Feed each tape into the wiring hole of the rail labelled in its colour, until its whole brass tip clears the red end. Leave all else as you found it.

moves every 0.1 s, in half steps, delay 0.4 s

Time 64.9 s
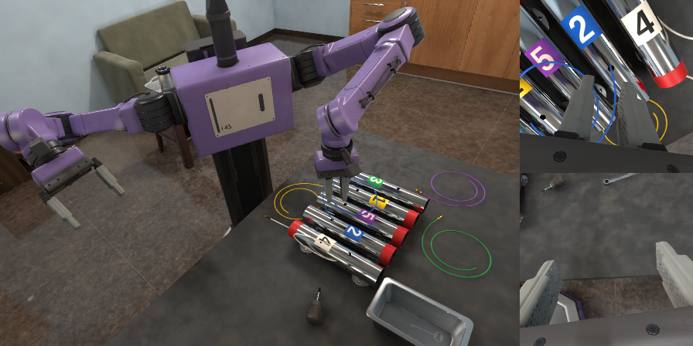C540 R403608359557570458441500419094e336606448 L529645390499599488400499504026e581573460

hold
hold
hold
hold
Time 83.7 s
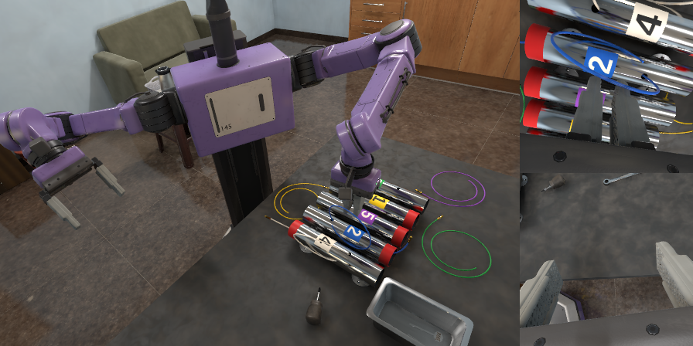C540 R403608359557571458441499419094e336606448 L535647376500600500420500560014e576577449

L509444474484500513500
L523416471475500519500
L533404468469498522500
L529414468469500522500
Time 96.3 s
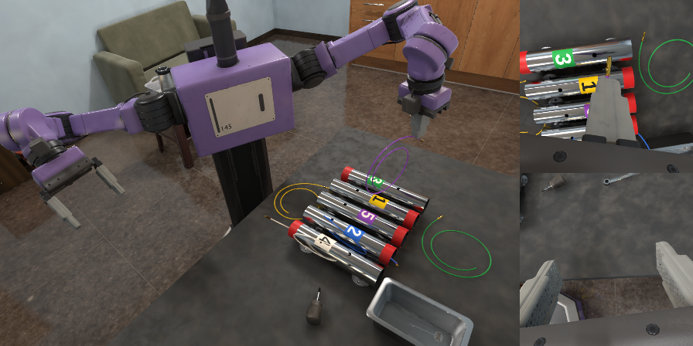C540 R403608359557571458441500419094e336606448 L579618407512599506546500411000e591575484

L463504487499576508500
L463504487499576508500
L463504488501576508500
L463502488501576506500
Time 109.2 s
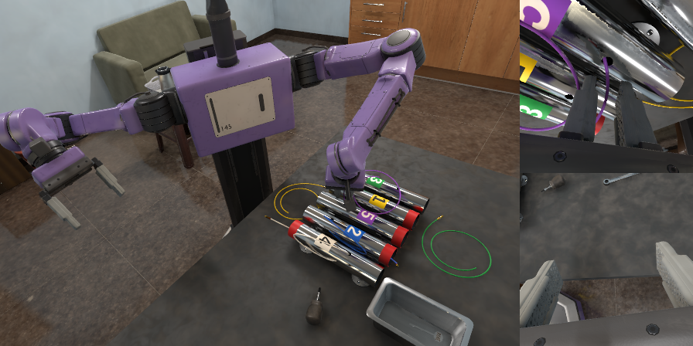C540 R403608359557571458441500419094e336606448 L538665409509593537403500524022e581584452

L494436489492506501500
L503426493479518508500
L514426499464530515500
L525436505449544522500
L530446509440552529500
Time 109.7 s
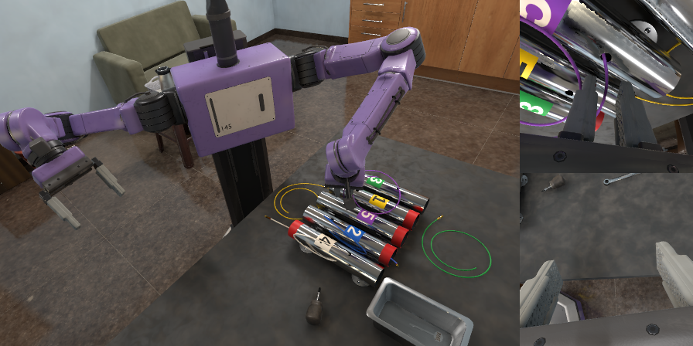C540 R403608359557571458441500419094e336606448 L538664409509593536403500525022e581583452

L532460510439556534500
L528470511441554535540
L522480510451546531500
L516486509464534525500
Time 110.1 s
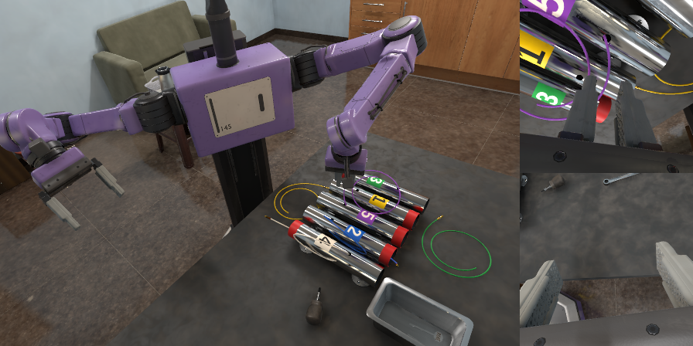C540 R403608359557570458441500419094e336606448 L539652408507598521407499537022e585579462

L509492504478522514500
hold
L502498500496504503500
L500500500
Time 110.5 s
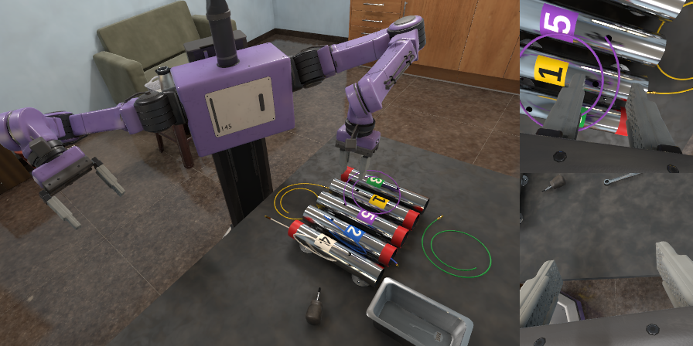C540 R403608359557570458441500419094e336606448 L544646410490599489422499562058e595587485

hold
hold
hold
hold
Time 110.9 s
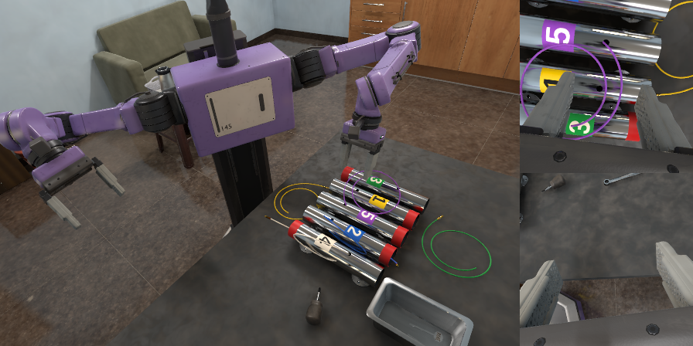C540 R403608359557570458441500419094e336606448 L545645410483597481428500569062e596592493

L505502505500510500464
L510506512500520500500
L521510527500540500500
L530516539500556500500
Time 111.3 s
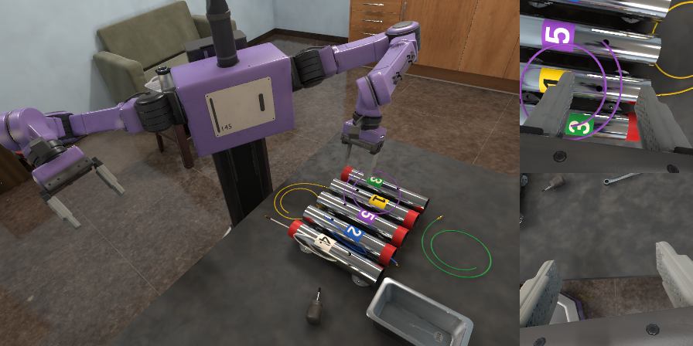C540 R403608359557571458441500419094e336606448 L545645410482597481428500569062e596592493

L535520548500572502500
L538524554500578502500
L534532551500574502500
L526538542500562502500
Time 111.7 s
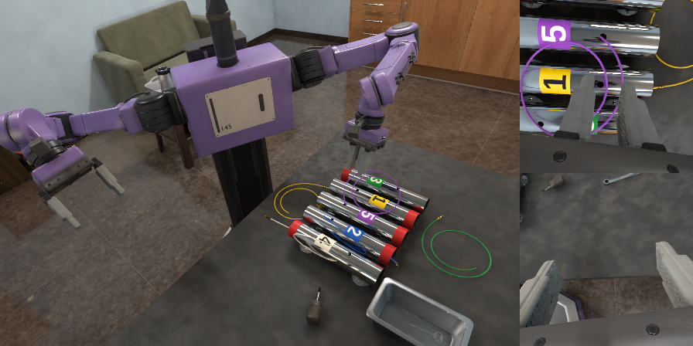C540 R403608359557571458441500419094e336606448 L547646412480597483437500577026e597594495

L515548528500542500500
L507554515500526500500
L499550508
L496538503500504500474
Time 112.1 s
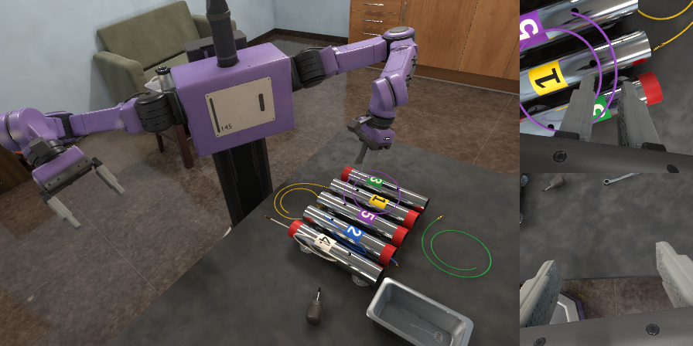C540 R403608359557570458441500419094e336606448 L552650420474596492471500596026e597599502

L498522502
hold
L500504500
hold
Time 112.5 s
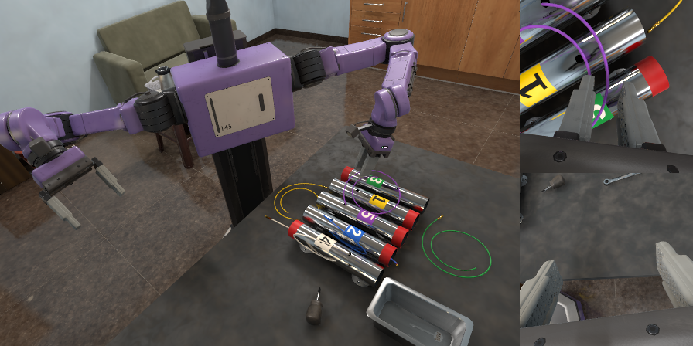C540 R403608359557571458441500419094e336606448 L553658423473596496486500599025e597601504

L495502495501494496500
L490502488502484491500
L480504477505466481500
L471506467507450474500
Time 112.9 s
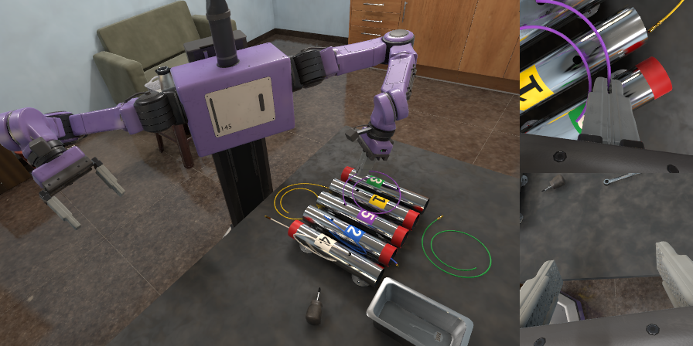C540 R403608359557571458441500419094e336606448 L553660423473596496486500599002e597602504

L464510460513438469500
L461512454514430467500e487444376
L461514454518426466500
L461516456520424468500
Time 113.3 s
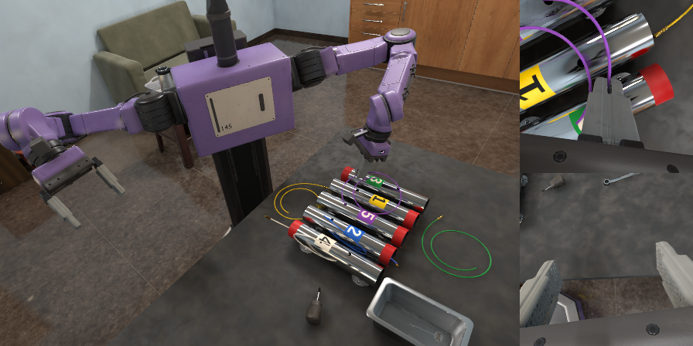C540 R403607359557571458441499419094e336606448 L552660421479598496476499597002e597600501

L464516460523426471500
L469516463522430476500
L476514470519442482500
L484510479514458487500
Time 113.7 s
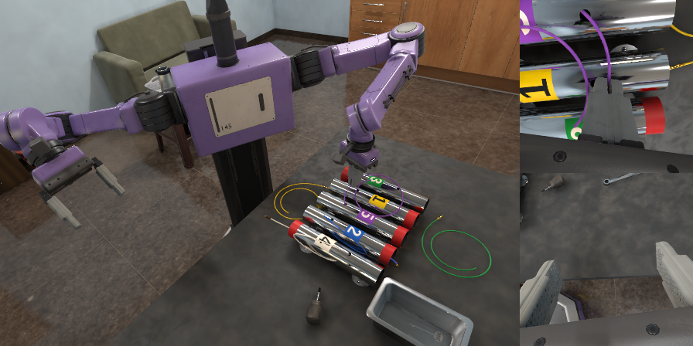C540 R403608359557571458441499419094e336606448 L546662415498600500443499582002e596591484

L492508487509474492500
L497506494506488497516
hold
hold
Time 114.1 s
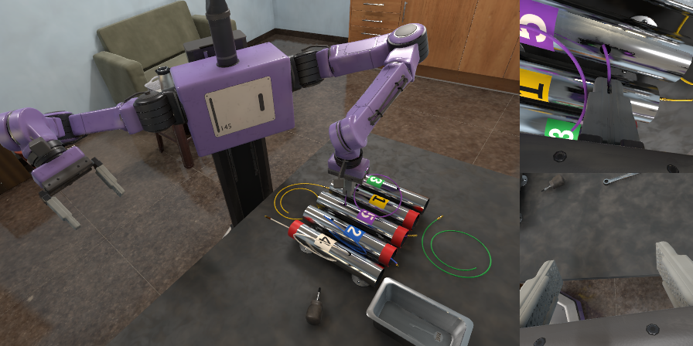C540 R403608359557571458441500419094e336606448 L541664409508599512419499559002e589586465

hold
L500498502
L498492500
L495482497
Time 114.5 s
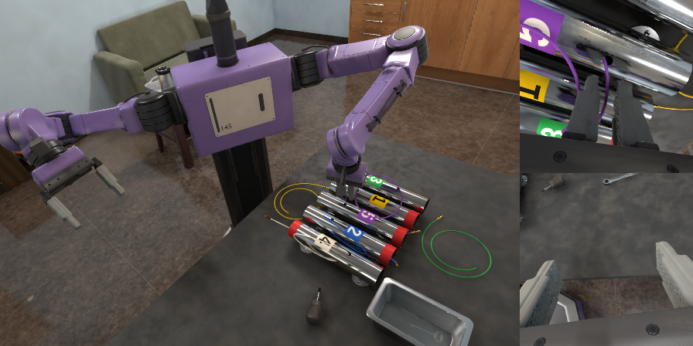C540 R403608359557571458441500419094e336606448 L540665408509598516413500550018e587586460

L493462493
L492442491496504503500
L499428492489516508500
L509422496480528514500
L520430500472544524500
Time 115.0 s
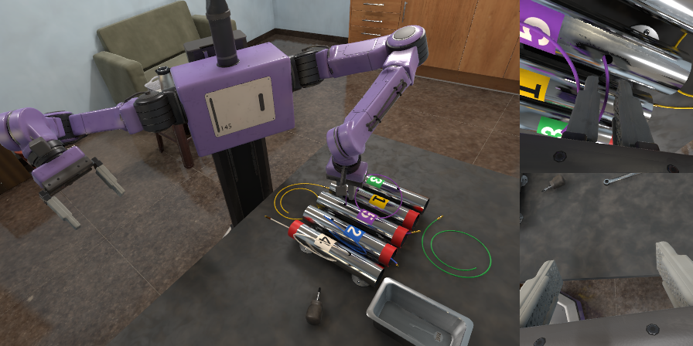C540 R403608359557571458441500419094e336606448 L540664408509598516413500550018e587585460

L529440505465554531500
L532454506464560537500
L530466507464558537540
L523478506471548532540
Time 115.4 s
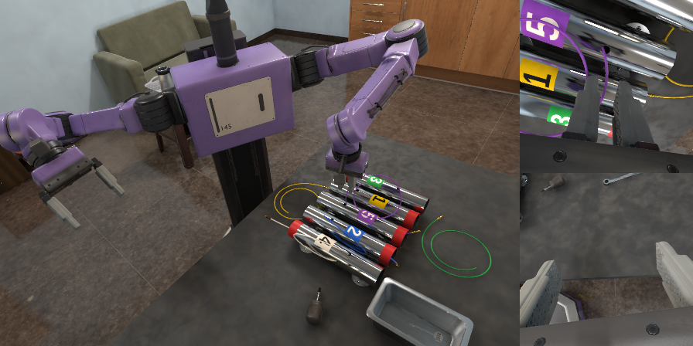C540 R403608359557570458441500419094e336606448 L540654406507599512416499555018e587582464

L517486505480536524523
L511492502488522514500
hold
hold
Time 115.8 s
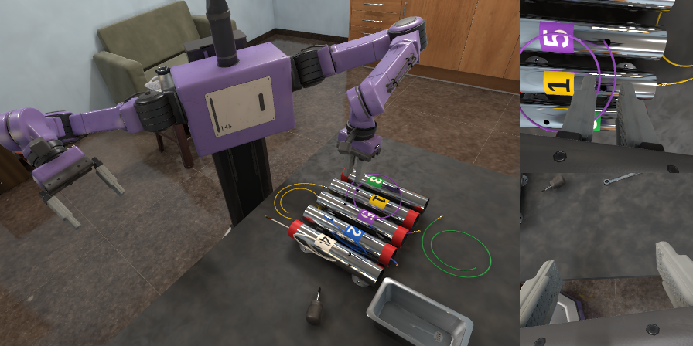C540 R403608359557570458441500419094e336606448 L544646407490599494436499577039e594587481

L500500500
hold
hold
L505500503500508500464
